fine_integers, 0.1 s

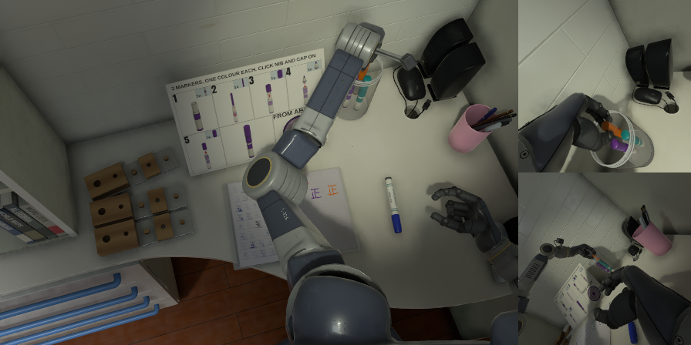R 412 -7 145, 0 100 1, 100 0 -4, 31, tips 15 24 125, 24 70 126, 7 70 126, -10 40 66, -22 39 59. L 713 204 182, 5 -3 -100, -98 17 -6, 12, tips 15 -33 125, 25 -60 126, 6 -59 125, -10 -43 56, -22 -41 51. Base. Camera -11 294 1132, 38 8 -92, 24 -97 1
41162,-725,14497,-12155,-11718,-11912,3066,1492,2406,12467,2407,6984,12602,663,6959,12568,-999,4005,6587,-2159,3902,5949,71256,20436,18172,-20055,23892,-886,1157,1487,-3268,12493,2475,-5973,12626,591,-5876,12533,-970,-4318,5621,-2180,-4138,5093,0,0,0

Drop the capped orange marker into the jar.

41166,-724,14493,-12135,-11724,-11930,3111,1507,2409,12468,2406,7078,12605,660,6964,12564,-1006,4042,6562,-2102,3913,5884,71265,20442,18205,-20055,23891,-890,1432,1487,-3066,12493,2478,-6223,12626,591,-6122,12530,-978,-4333,5607,-2179,-4144,5111,-12,11,-2
